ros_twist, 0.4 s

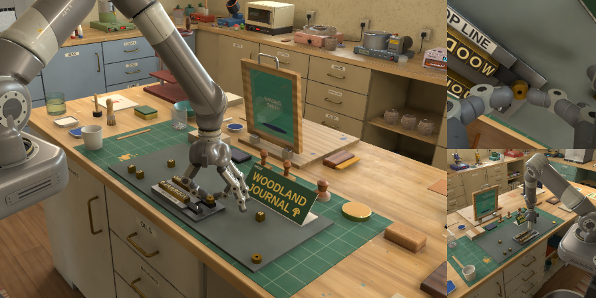R 518 -183 47, -2 -5 -100, 42 -91 4, 15, tips 0 -22 158, 30 95 176, 0 16 160, -30 94 176. Base. Camera -332 -832 693, 74 53 -42, 59 -81 2

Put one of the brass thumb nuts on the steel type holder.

twist: {linear: {x: -0.004, y: -0.002, z: 0.000}, angular: {x: -0.01, y: 0.01, z: -2.09}}
gripper: {position: 0.001}
thumb: {thumb_x: 0.000, thumb_y: 0.000, thumb_z: 0.000}
index: {index_x: 0.000, index_y: 0.000, index_z: 0.000}
middle: {middle_x: 0.000, middle_y: 0.000, middle_z: 0.000}
ring: {ring_x: 0.000, ring_y: 0.000, ring_z: 0.000}
cmd_vel: {linear: {x: 0.000, y: 0.000}, angular: {z: 0.000}}
